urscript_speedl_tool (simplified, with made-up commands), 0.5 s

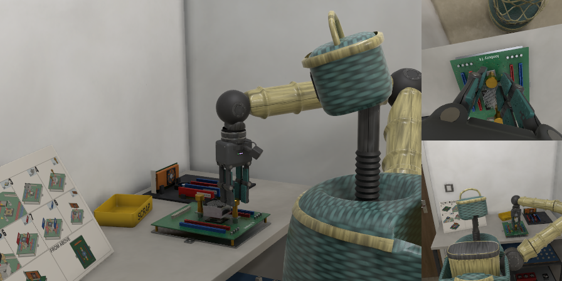R 45 542 1726, -1 100 0, -84 -1 -55, 31. Base. Camera 642, -1 22 97, 100 3 0

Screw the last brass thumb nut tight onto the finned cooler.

speedl(in_tool([0.000, -0.001, 0.000, 0.00, 0.01, -1.98]), a=5)
rq_move(185)
set_base([0.000, 0.000, 0.000])
